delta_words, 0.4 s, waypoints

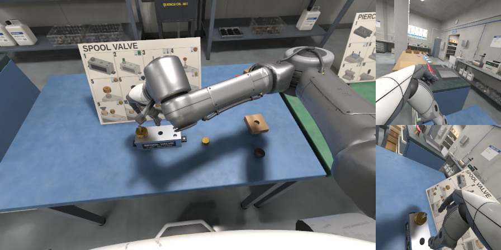R -128 428 341, 4 100 7, -79 -1 61, 43, tips 12 10 134, 16 92 135, 7 47 80, -11 43 71. L -545 247 233, -14 66 74, 98 17 3, 104, tips 9 10 133, 25 -112 135, 6 -113 135, -11 -113 131. Base. Head -6 54. Camera 577, 0 81 59, 100 0 0

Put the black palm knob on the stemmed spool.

R right 99 down 10 away 15 tipaway 3 ccw 24 tipright 1 open 1t500500500i500500500m500500500r500500500 L right 0 tipaway 0 B500500500 E501500
